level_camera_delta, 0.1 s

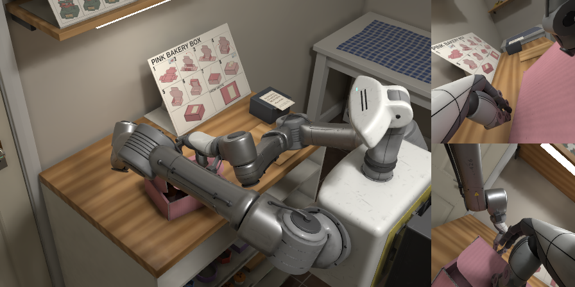R -51 1004 1163, -28 93 25, -68 -38 62, 60, tips 12 12 134, 26 88 135, 7 89 135, -11 43 71. L -134 1116 1288, 20 98 2, -34 9 -93, 0, tips 18 -45 134, 26 -55 136, 7 -54 135, -11 -45 66. Base. Camera 2040, 2 62 78, 100 -3 0

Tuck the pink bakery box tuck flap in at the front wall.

R496516507501500501499t500500501i500500500m500500500r500500500 L500500500500500500500t500496499i499503499m500502499r500500500
